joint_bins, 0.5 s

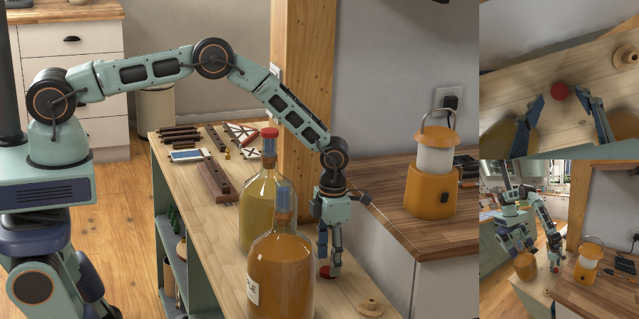R joints 8 72 -12 63 16 46 -22, 637 -156 42, 0 0 -100, -1 -100 0, 75. Torso joints 406. Base. Camera 38 -1557 946, 24 89 -39, 97 -26 0

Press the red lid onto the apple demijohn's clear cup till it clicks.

129 134 129 124 128 126 128 138 128 128 128 128
